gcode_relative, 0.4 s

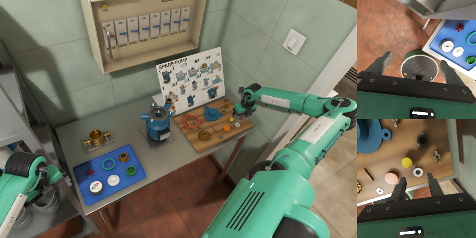R 319 -722 62, 1 0 -100, -50 -87 0, 47. L 608 155 205, 0 0 -100, 0 -100 0, 110. Base. Camera 155 158 996, 34 -54 -77, -78 -62 9

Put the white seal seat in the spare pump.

T1 G91 G1 X-1.3 Y-0.8 Z-4.2
T2 G91 G1 X0.3 Y0.0 Z-0.2
